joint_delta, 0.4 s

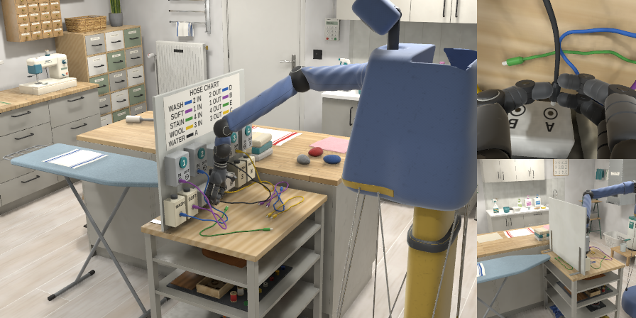R joints 83 25 -112 80 -58 -10 51, 881 -128 75, 17 1 -99, -7 100 0, 5, tips 0 -17 159, 15 11 160, -15 12 160. Torso joints 894. Base. Camera -516 1993 1134, 49 -81 -32, -86 -51 -2

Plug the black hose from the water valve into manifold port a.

R499498500497501496501495t500507497i500493497m500493497
